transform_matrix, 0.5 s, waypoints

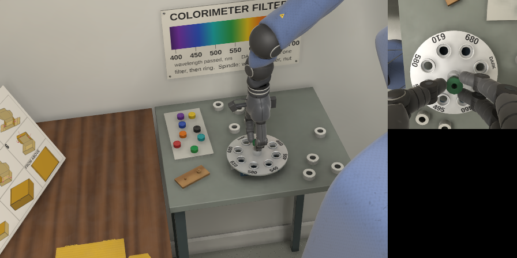R 633 -43 99, 0 0 -100, 93 -37 0, 17, tips 0 -20 176, 15 20 178, -15 20 178. Camera -438 681 1226, 69 -33 -64, -47 -88 -5
matrix: 0.375 0.927 0.000 0.633 0.927 -0.375 0.000 -0.043 0.000 0.000 -1.000 0.099; gripper: 0.017; thumb: 0.000 -0.020 0.176; index: 0.015 0.020 0.178; middle: -0.015 0.020 0.178

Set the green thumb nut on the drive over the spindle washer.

matrix: 0.375 0.927 0.000 0.633 0.927 -0.375 0.000 -0.042 0.000 0.000 -1.000 0.094; gripper: 0.003; thumb: 0.000 -0.013 0.173; index: 0.015 0.015 0.176; middle: -0.015 0.013 0.176
